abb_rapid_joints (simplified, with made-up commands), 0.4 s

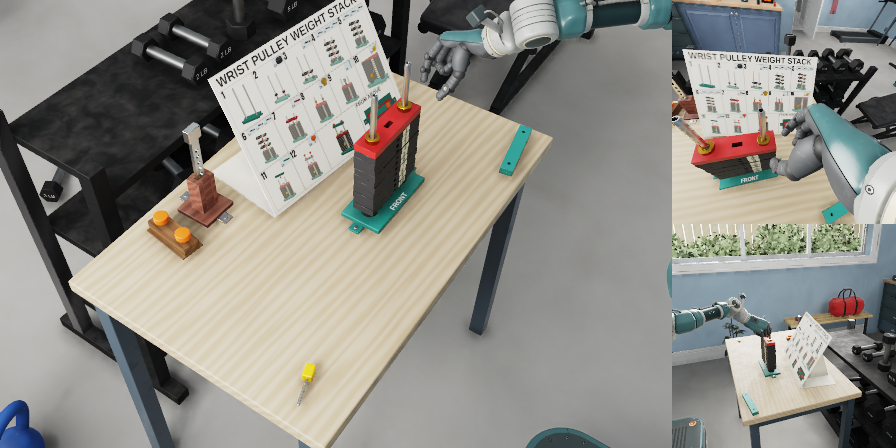R joints 69 65 -77 109 46 -54 94, 603 -221 253, 24 43 -87, 87 -49 -1, 25, tips 15 19 124, 15 74 125, 6 43 74, -10 40 66, -21 39 59. Torso joints 728. Base. Camera 112 784 1108, 38 -54 -75, -82 -58 0
MoveAbsJ [69.4,65.5,-77.0,109.4,46.1,-53.9,94.5], v10, fine, tool0;
g_MoveTo 24.7;
Set_thumb [14.9,19.1,124.2];
Set_index [15.3,74.4,125.0];
Set_middle [6.5,43.2,74.0];
Set_ring [-9.7,40.2,65.9];
Set_little [-21.4,38.6,59.3];
Set_torso [728.3];
Set_base [0.0,0.0,0.0];

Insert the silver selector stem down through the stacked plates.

MoveAbsJ [69.4,65.6,-77.0,109.4,46.2,-53.8,94.4], v10, fine, tool0;
g_MoveTo 30.1;
Set_thumb [14.9,13.6,125.7];
Set_index [15.8,80.9,126.5];
Set_middle [6.0,44.2,82.0];
Set_ring [-9.7,40.1,65.4];
Set_little [-21.3,38.4,59.3];
